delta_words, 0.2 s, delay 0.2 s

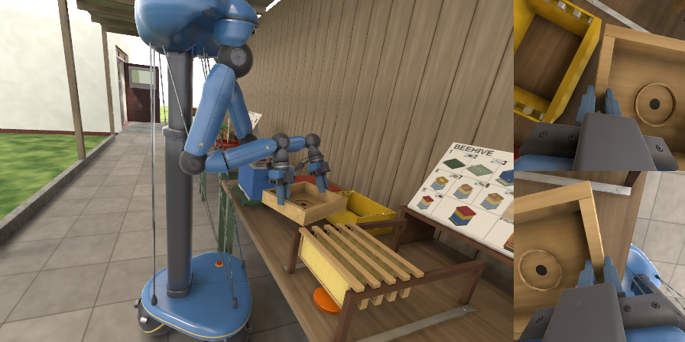R 135 364 838, 15 97 -19, -79 0 -62, 18. L 332 359 992, 29 88 -37, -78 0 -62, 18. Base. Camera 1227, 3 29 96, 100 -9 0

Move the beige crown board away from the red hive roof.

R left 55 down 42 away 31 cw 14 close 18 L left 22 down 42 near 23 cw 15 close 18 B500500500
